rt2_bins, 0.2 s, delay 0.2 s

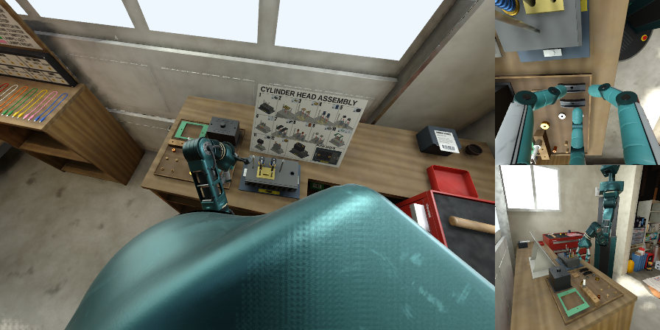R 391 -185 961, 0 0 -100, -13 99 0, 41, tips 0 -29 152, 25 15 153, -25 14 153. Base. Head -39 61. Camera 81 -42 1620, 37 -30 -88, -63 -77 0

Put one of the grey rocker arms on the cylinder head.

0 143 132 118 128 127 127 184 128 128 128 128 128 128 128 128 128 128 128 128 128 128
